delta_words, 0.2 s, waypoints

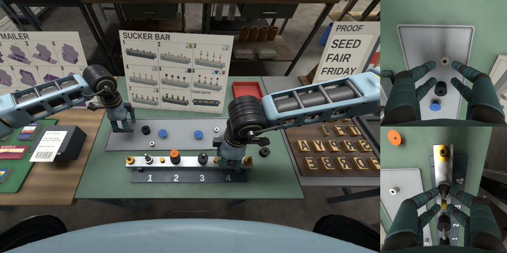R 114 479 187, 0 100 0, -1 0 -100, 16, tips 18 -15 131, 19 18 131, -19 13 131, -19 -14 131. L -245 515 335, 0 100 0, -2 0 100, 29, tips 19 22 131, 19 -22 131, -19 -22 131, -19 23 131. Base. Head 0 57. Camera 561, 0 84 54, 100 0 0

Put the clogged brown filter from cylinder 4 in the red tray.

R right 1 up 10 close 16t500510497i500485494m500488495r500510495 L right 0 cw 1 open 1t500501500i500500500m500500500r500500500 B500500500 E499500
